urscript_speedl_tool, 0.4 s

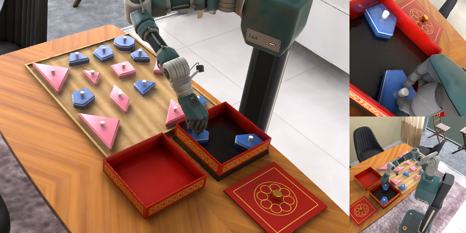R 173 1107 1244, -1 100 -1, 70 0 -71, 8, tips 15 31 124, 16 63 125, 7 44 64, -10 42 57, -22 41 52. Base. Camera 1909, 6 65 76, 100 -9 0

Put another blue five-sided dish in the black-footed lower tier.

speedl(in_tool([-0.001, -0.001, -0.027, 0.00, 0.00, 0.00]), a=5)
rq_move(226)
set_thumb([-0.002, -0.005, 0.000])
set_index([-0.003, 0.004, 0.000])
set_middle([0.000, 0.000, 0.011])
set_ring([0.000, -0.003, 0.012])
set_little([0.000, -0.002, 0.010])
set_base([0.000, 0.000, 0.000])
